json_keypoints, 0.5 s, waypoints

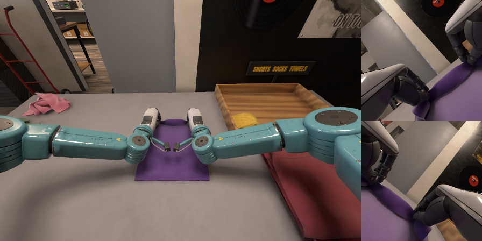R 645 -41 860, 67 9 -74, 74 0 67, 0, tips 17 37 125, 22 50 126, 7 50 125. L 645 100 860, 67 -9 -74, -74 -1 -67, 0, tips 16 -37 124, 22 -51 126, 2 -51 125. Base. Head 0 43. Camera 188 0 1281, 73 0 -68, 0 -100 0
{"right": {"points": [564.2, -52.3, 948.7, 637.2, -41.0, 853.6, 652.0, -41.0, 867.1], "thumb": [16.7, 36.9, 124.8], "index": [22.4, 50.2, 125.7], "middle": [6.5, 49.7, 125.3]}, "left": {"points": [564.8, 111.1, 949.4, 637.2, 100.3, 853.7, 652.1, 100.4, 867.1], "thumb": [16.0, -37.4, 124.4], "index": [21.8, -51.3, 125.9], "middle": [2.5, -50.8, 124.7]}, "base": [0.0, 0.0, 0.000], "head": [0.000, 0.749]}

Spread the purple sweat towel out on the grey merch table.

{"right": {"points": [545.6, -52.0, 936.1, 622.7, -40.5, 844.3, 636.9, -40.6, 858.4], "thumb": [19.1, 71.0, 108.1], "index": [17.7, 26.3, 113.7], "middle": [4.9, 40.0, 119.5]}, "left": {"points": [546.4, 110.8, 936.5, 622.7, 100.0, 844.0, 637.0, 100.1, 857.9], "thumb": [19.7, -70.2, 108.8], "index": [18.2, -27.4, 113.7], "middle": [4.7, -41.7, 119.6]}}
